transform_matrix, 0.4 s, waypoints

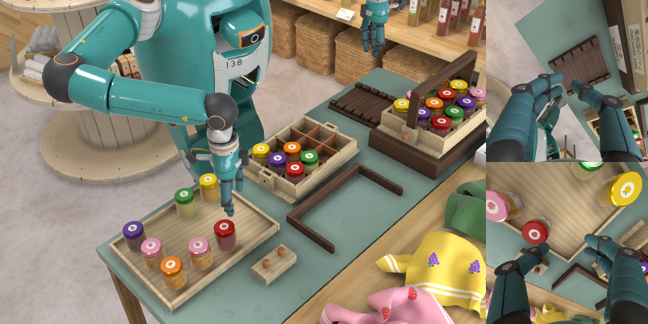R 452 -324 903, -2 3 -100, -67 74 4, 54, tips 0 -36 146, 12 34 146, -12 35 146. L 340 296 961, -1 0 -100, 87 -50 -1, 12, tips 0 15 146, 12 -14 147, -12 -14 146. Base. Camera 1131 -807 1711, -60 46 -65, 66 74 -8
right matrix: -0.743 -0.669 -0.022 0.452 -0.669 0.743 0.031 -0.324 -0.005 0.038 -0.999 0.903; gripper: 0.054; thumb: 0.000 -0.036 0.146; index: 0.012 0.034 0.146; middle: -0.012 0.035 0.146
left matrix: 0.499 0.866 -0.011 0.340 0.866 -0.499 0.000 0.296 -0.005 -0.009 -1.000 0.961; gripper: 0.012; thumb: 0.000 0.015 0.146; index: 0.012 -0.014 0.147; middle: -0.012 -0.014 0.146
base: 0.000 0.000 0.000

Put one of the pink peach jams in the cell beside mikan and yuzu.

right matrix: -0.780 -0.626 -0.016 0.478 -0.626 0.779 0.023 -0.449 -0.002 0.028 -1.000 0.903; middle: -0.012 0.036 0.147
left matrix: 0.499 0.866 -0.010 0.340 0.866 -0.499 0.000 0.296 -0.005 -0.009 -1.000 0.961; index: 0.012 -0.013 0.147; middle: -0.012 -0.013 0.146
